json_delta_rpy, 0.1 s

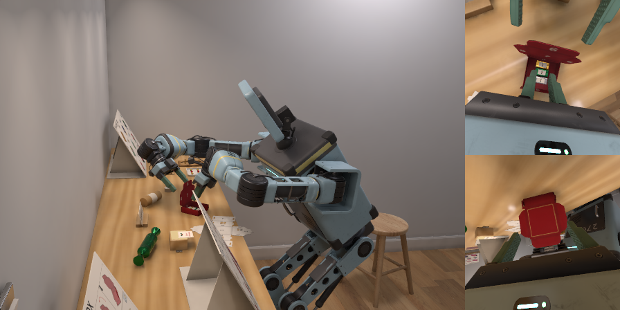R 549 -159 103, -51 58 -63, -74 -67 0, 94. L 496 -100 70, 29 -34 -89, -75 -66 0, 24. Base. Camera 1066 1680 789, -36 -89 -28, -93 37 3

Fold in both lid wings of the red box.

{"right": {"position": {"x": -2.7, "y": 2.2, "z": -3.0}, "rotation": {"roll": 0.2, "pitch": 0.4, "yaw": -0.2}}, "left": {"position": {"x": 3.5, "y": -3.4, "z": -1.8}, "rotation": {"roll": 0.6, "pitch": 0.6, "yaw": 0.0}}}
